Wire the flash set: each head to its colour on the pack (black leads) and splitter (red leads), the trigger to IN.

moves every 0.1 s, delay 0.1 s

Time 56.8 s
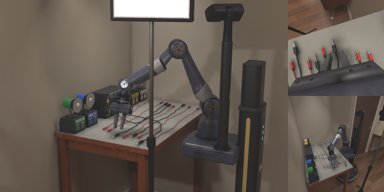C514 R465684788483593467411500545029e545580809

R503511498500503500500
R502515498
R501515499500502500500
R501512500
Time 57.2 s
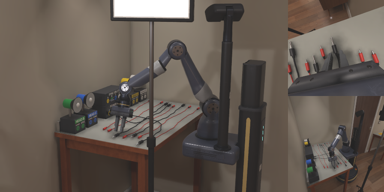C514 R466689788482593467412500548024e543581809

R501508501
R501504501
R501501500500500500477
hold
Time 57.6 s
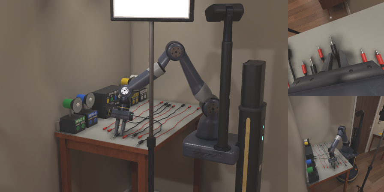C514 R466692788482593467413500549023e541583809

hold
hold
R501498501
R501491501
R501482502500501501500
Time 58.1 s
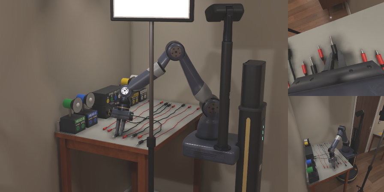C514 R466692788482593467413500549015e541582809

R501472505500505501500
R502464510499510500500
R504458521499515500500
R506455532500520500500
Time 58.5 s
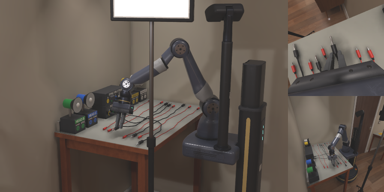C514 R466683789480593468415500553014e548578809

R509460542500522499500
R510468551500522499500
R511477556500522500500
R512484558501522500500
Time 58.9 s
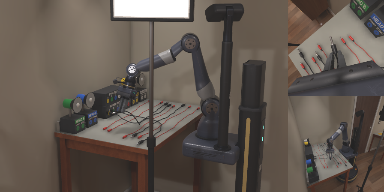C514 R469664807471593476438501579015e562572814

R512490559501522500500
R512494561500522500500
R512498562500522500500
R513500561501522500500
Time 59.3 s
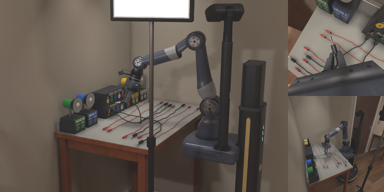C514 R474659834464593487468501595015e569570818

R513502562501522500500
R512504562501522499500
R512507561500522499500
R512510561500522500500
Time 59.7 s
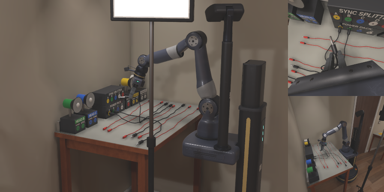C514 R480660861463593500501501600015e570571823

R510515559501522500500
R508523555501522500500
R502536540501517500500
R496545524501512500500
